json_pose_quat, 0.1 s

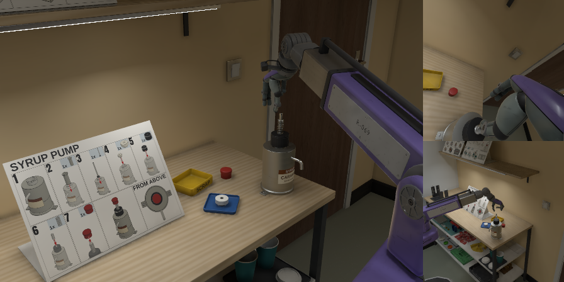R 646 -346 285, 0 0 -100, 85 -53 0, 52, tips 15 14 122, 23 81 123, 6 81 123, -8 32 78, -19 32 70. Base. Camera -47 709 697, 61 -69 -39, -75 -66 -1
{"arm": {"position": [0.646, -0.346, 0.285], "rotation": [0.001, 0.876, 0.483, 0.002], "gripper": 0.052, "thumb": [0.015, 0.014, 0.122], "index": [0.023, 0.081, 0.123], "middle": [0.006, 0.081, 0.123], "ring": [-0.008, 0.032, 0.078], "little": [-0.019, 0.032, 0.070]}, "base": [0.000, 0.000, 0.000]}

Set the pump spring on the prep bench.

{"arm": {"position": [0.619, -0.354, 0.298], "rotation": [-0.001, 0.876, 0.482, 0.000], "thumb": [0.016, 0.014, 0.122], "ring": [-0.008, 0.031, 0.077], "little": [-0.018, 0.033, 0.070]}}
